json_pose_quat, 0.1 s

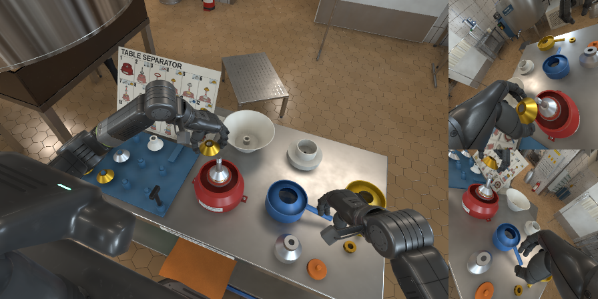R 398 -329 194, 1 0 -100, 86 50 1, 26, tips 15 26 124, 24 67 125, 7 67 125, -10 41 66, -21 40 59. L 478 28 215, -1 1 -100, -71 70 1, 56, tips 15 -11 124, 24 -82 125, 6 -82 126, -10 -40 62, -21 -40 57. Base. Camera 62 -188 810, 56 23 -79, 39 -92 1
{"right": {"position": [0.398, -0.329, 0.194], "rotation": [0.003, 0.498, 0.867, 0.001], "gripper": 0.026, "thumb": [0.015, 0.026, 0.124], "index": [0.024, 0.067, 0.125], "middle": [0.007, 0.067, 0.125], "ring": [-0.010, 0.041, 0.066], "little": [-0.021, 0.040, 0.059]}, "left": {"position": [0.478, 0.028, 0.215], "rotation": [0.003, 0.386, -0.922, -0.004], "gripper": 0.056, "thumb": [0.015, -0.011, 0.124], "index": [0.024, -0.082, 0.125], "middle": [0.006, -0.082, 0.126], "ring": [-0.010, -0.040, 0.062], "little": [-0.021, -0.040, 0.057]}, "base": [0.000, 0.000, 0.000]}

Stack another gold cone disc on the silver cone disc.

{"right": {"position": [0.398, -0.330, 0.194], "thumb": [0.014, 0.027, 0.124], "index": [0.025, 0.068, 0.125], "ring": [-0.010, 0.041, 0.065]}, "left": {"position": [0.472, -0.003, 0.202], "rotation": [0.003, 0.386, -0.922, -0.003], "gripper": 0.041, "thumb": [0.015, -0.013, 0.124], "index": [0.024, -0.081, 0.125], "middle": [0.006, -0.081, 0.125]}}
